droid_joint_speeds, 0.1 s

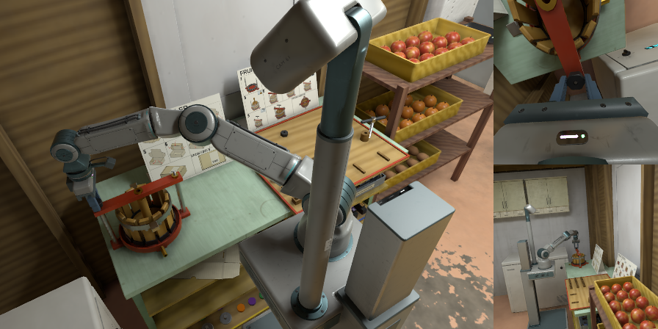R joints -32 65 52 50 -47 81 -8, 489 534 220, 0 0 -100, -98 21 0, 34. Torso joints 562. Base. Camera -379 450 1005, 66 -33 -67, -49 -87 -5

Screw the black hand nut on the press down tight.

[-0.10, -0.11, -0.37, 0.00, 0.34, -0.11, 1.93, 1.00, 0.000, 0.000, 0.000, 0.00]
